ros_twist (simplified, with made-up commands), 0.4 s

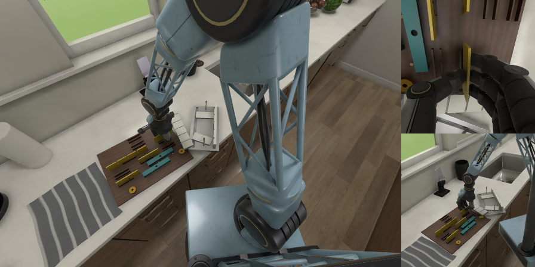R 489 337 985, 17 13 -98, 85 48 21, 0, tips 0 -14 175, 30 7 177, 0 8 177, -30 8 177. Camera 11 196 1677, 55 -6 -83, -11 -99 0

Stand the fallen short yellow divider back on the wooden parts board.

twist: {linear: {x: -0.003, y: 0.002, z: -0.011}, angular: {x: 0.01, y: -0.01, z: -0.01}}
gripper: {position: 0.000}
thumb: {thumb_x: 0.000, thumb_y: 0.000, thumb_z: 0.000}
index: {index_x: 0.000, index_y: 0.000, index_z: 0.000}
middle: {middle_x: 0.000, middle_y: 0.000, middle_z: 0.000}
ring: {ring_x: 0.000, ring_y: 0.000, ring_z: 0.000}
